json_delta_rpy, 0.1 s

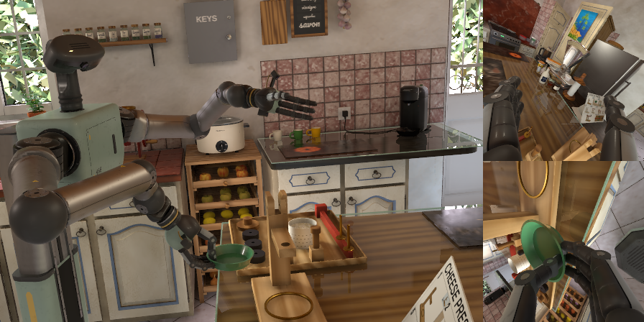R 466 -171 108, 51 27 -82, -71 -40 -58, 0, tips 0 -6 144, 23 5 145, 0 9 146, -23 5 145. L 693 147 456, 85 -52 -7, -44 -78 44, 126, tips 0 76 145, 23 -74 147, 0 -74 147, -23 -74 147. Base. Camera 774 -1299 675, -17 95 -26, 98 16 -7

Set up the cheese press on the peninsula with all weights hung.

{"right": {"position": {"x": 12.7, "y": -18.3, "z": -5.5}, "rotation": {"roll": 0.4, "pitch": 0.0, "yaw": -2.4}}}
